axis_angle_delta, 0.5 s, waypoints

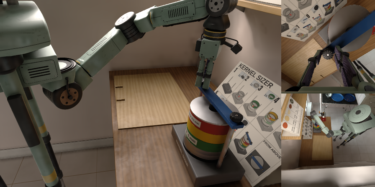R 662 -270 280, 0 0 -100, -86 -51 0, 39. Base. Camera 176 -667 593, 42 73 -54, 87 -49 1

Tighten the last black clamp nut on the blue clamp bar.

position: 0.0 0.0 0.0; rotation: 0.00 0.00 1.00 43.4
base: 0.0 0.0 0.0
